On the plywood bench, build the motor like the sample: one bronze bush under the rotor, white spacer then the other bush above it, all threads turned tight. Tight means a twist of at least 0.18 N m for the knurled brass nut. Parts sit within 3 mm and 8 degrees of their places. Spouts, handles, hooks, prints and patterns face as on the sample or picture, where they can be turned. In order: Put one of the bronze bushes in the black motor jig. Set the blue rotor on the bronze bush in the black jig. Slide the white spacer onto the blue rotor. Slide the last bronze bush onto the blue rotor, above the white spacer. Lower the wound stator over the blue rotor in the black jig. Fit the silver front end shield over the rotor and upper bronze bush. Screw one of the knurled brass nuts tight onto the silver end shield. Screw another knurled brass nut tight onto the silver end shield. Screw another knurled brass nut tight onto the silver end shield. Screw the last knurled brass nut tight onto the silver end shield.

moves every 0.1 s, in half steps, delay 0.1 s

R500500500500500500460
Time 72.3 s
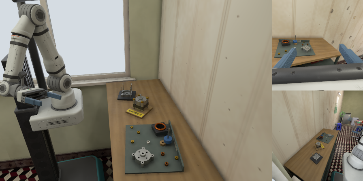C528 R406608434594507467470471409110e374530504

R510502498501500503460
R525506498504498506460
R556514497507496514460
R584522494511492520460
R607530491513492525460
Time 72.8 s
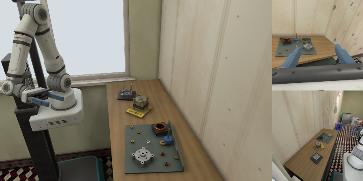C528 R413610433594514469473472408082e376529506

R614532490514492528460
R618532492515490531460
R618532492515490531500
R617532489513490530500
R617532489513492530500
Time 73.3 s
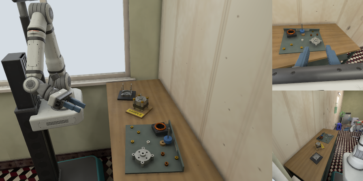C528 R442618431589540480488479403037e383529508

R619532490513492530500
R618532492513490530500
R616532491513490530500
R614532490513492530500
R616532491511492529500
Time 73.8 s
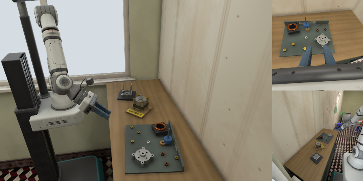C528 R470626428577563492500488401029e392531499

R616532491511490529500
R610530490509490528500
R598528492508492526500
R575522494507494519500
R550514496505496513500
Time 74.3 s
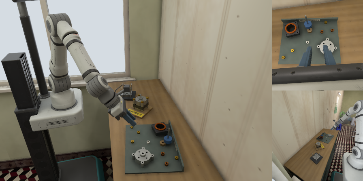C528 R497634425560580504509498400029e410539487

R525506498
hold
hold
hold
hold
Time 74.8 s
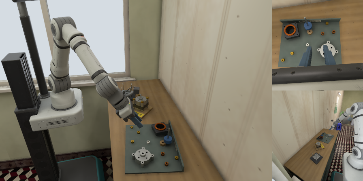C528 R502635425556582506510500401029e416542483

R510512498500500504500
R521526496500500511500
R545552494499498517500
R559570491496496523500
R570584492497496527500
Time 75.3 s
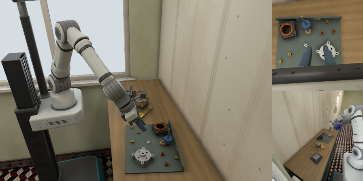C528 R507642424549587506511500401029e421545481

R570588490495496531500
R567586493495496535500
R561580492494496537500
R549566494493494539500
R535552496494494537500
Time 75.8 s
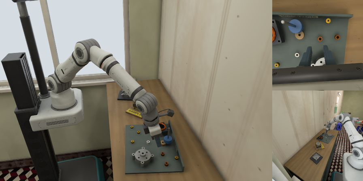C528 R522661422525597504515500401029e443565473

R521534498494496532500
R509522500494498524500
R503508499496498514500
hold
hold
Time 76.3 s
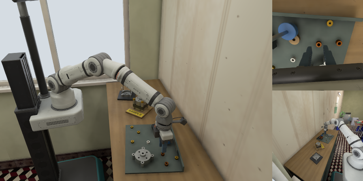C528 R528669421500600500518500402029e455581472

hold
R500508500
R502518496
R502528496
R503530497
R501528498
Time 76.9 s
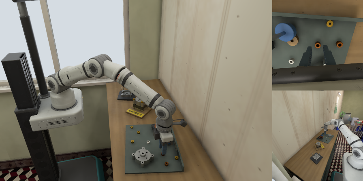C528 R528672420500600500518500402029e456583471

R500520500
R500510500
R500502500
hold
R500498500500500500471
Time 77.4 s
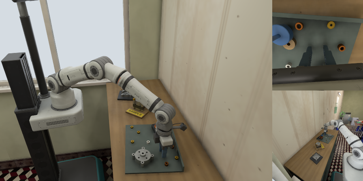C528 R528677420500600500518500402029e457586471

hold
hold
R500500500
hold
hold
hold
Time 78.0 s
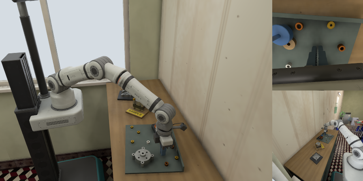C528 R528677420500600500518500402000e457586471

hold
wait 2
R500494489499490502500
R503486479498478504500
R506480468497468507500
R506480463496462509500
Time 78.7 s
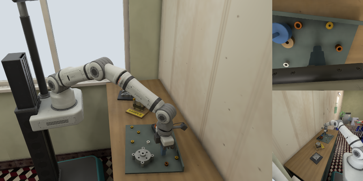C528 R528675418499600500524500403000e457587470

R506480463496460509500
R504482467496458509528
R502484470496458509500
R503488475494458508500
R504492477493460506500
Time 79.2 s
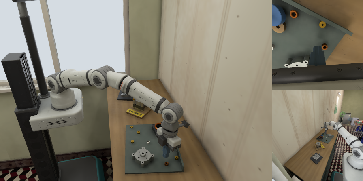C528 R530670410492600495556500417000e460597467

R504496482493460506500
R502498486493460506500
R502502490493460506500
R502502495491464505500
R501504498494472504500
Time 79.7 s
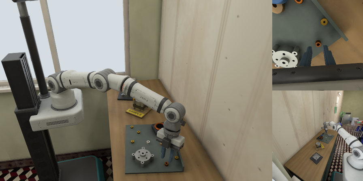C528 R530670406490599487579500439028e461600467

R500502500497484503500
hold
hold
R500512500
R500524500
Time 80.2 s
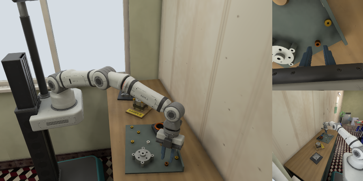C528 R530670405490598482588500453028e461598469

R500532500
R500526500
R500516500
hold
hold
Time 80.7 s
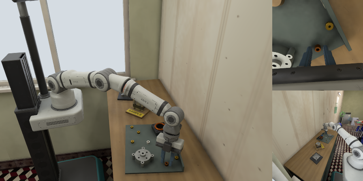C528 R530676405490598482588501453028e462600468

R500498500498500499472
hold
hold
hold
hold
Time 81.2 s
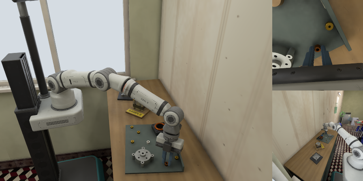C528 R530676405490598481588500453016e462599468

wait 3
R498484505
R493468515
R485450544
R473444574500502500500
R464448598
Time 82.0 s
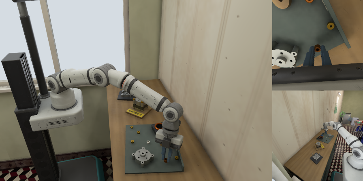C528 R529671409490598481588500453015e460592471

R460458607502502501500
R459468611
R459472611
R458476613
R458478613502502501500
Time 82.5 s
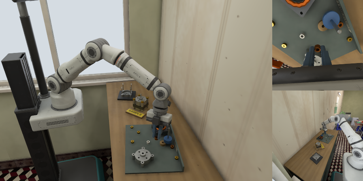C528 R520661435490598481588499452015e451565486

R460482613
R460482613
R460482613
R460482613
R460482613502502501500
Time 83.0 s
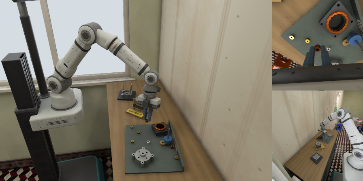C528 R510656463490598482587500451015e441550501

R460484613
R458482613
R458482613500502500500
R460482613
R460484613
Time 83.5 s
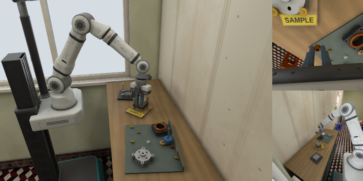C528 R500652491490598482587499450015e431541515

R460484613502502501500
R458482613
R460482613
R460484613
R460486613
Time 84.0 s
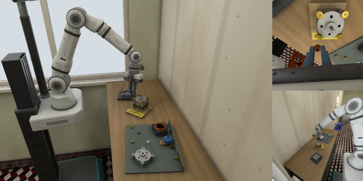C528 R491648517490598482586499449015e421536525

R459486615501502503500
R459488615
R460494613
R464500604
R468506591502502501500
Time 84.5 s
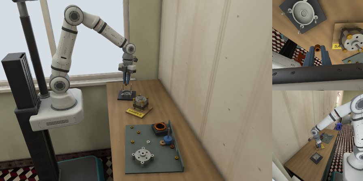C528 R481645545490598481586499449015e414534534

R479514561
R490518533502502501500
R497512512
hold
hold
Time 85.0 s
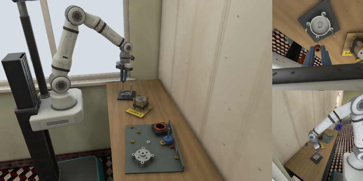C528 R475648562489598482585500447015e415535539

R500500500
hold
R500492500
R502476501
R513472506
R526482514
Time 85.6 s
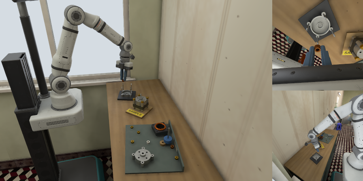C528 R476645562489598483585500447015e414535538

R532512517
R524544511
R509570504
R504578502
R502578501
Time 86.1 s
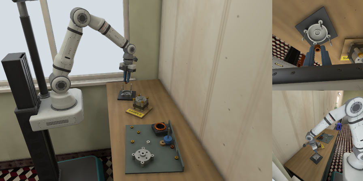C528 R481653564489598482585500447015e421538542

R502576501
R500564500
R500546500
R500526500
hold
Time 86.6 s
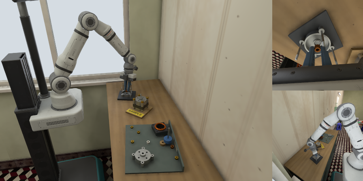C528 R481669565489598483585500448015e430544547

hold
hold
R500504500
R501510503
R501512503
R501512503
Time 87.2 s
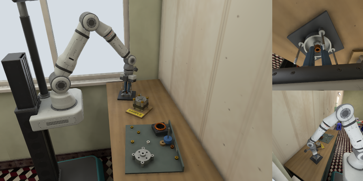C528 R481671565489598483585500448015e431545547

R500510500
R500508500
R500504500
R500504500
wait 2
R500506500
R500510500
R500514500
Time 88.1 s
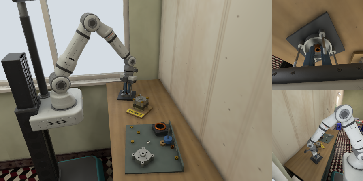C528 R481673565489598483585500448015e432546548

R500518500
R500522500
R500522500
R500522500
R500526500500500500500
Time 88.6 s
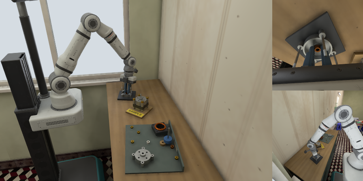C528 R481674565489598482585500448016e433546549

R500528500
R500530500
R500532500
R500532500
R500534500
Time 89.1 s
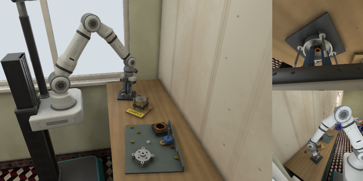C528 R481674565490598482585499448016e434547549

R500536500
R504502502
R502502501
hold
hold
hold
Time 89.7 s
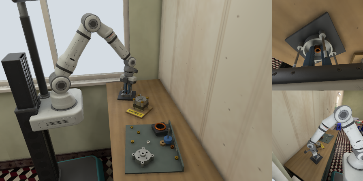C528 R481674565489598482585500448016e433547549

hold
R500500500
R500496500
hold
hold
R498500499
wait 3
R498500499500500500513
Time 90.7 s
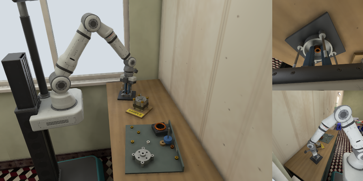C528 R481674565489598482585500448016e433546549

hold
hold
hold
R502498501
R500486500
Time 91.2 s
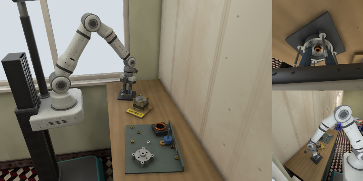C528 R481674565489598482585500448029e433546549

R500468500
R500446500
R500428500503502499500
R504414491506510496500
R510406478512520492497
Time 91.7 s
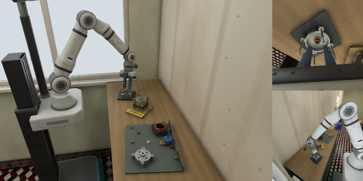C528 R481665565490598483585500447029e428542546

R524418452514528489500
R536440426515530487500
R545468406514528489500
R549486397514526489500
R550496395512526488500
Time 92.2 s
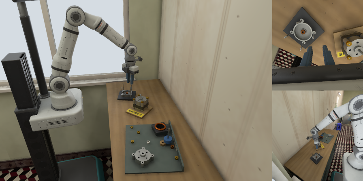C528 R488647552496600496572500430026e417535533

R550500395510524487500
R550500395508524486500
R551500393507524485500
R551498393507526485500
R550498395507526485500
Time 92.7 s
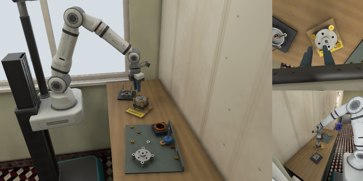C528 R501647522509599505553500415026e419535522

R548498394507524484500
R550498395507524484500
R548498394506524483500
R550498395505526485500
R550498395504524486500
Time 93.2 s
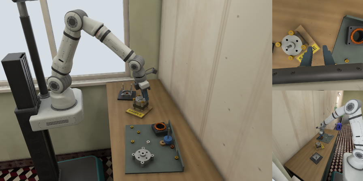C528 R512646499522597509536500407026e424538512

R551498393504520486500
R549500393501518487500
R548500394500516489500
R549500397500516489500
R550500395501518487500
